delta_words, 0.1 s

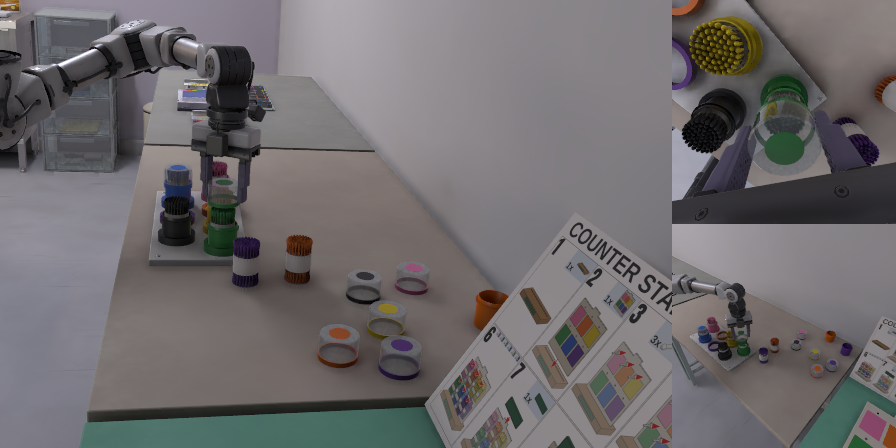R -164 422 1212, 0 100 -1, 95 0 -31, 57. Base. Camera 544, 3 36 93, 100 -8 0

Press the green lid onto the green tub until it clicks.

R down 18 near 1 cw 2 close 8 B500500500
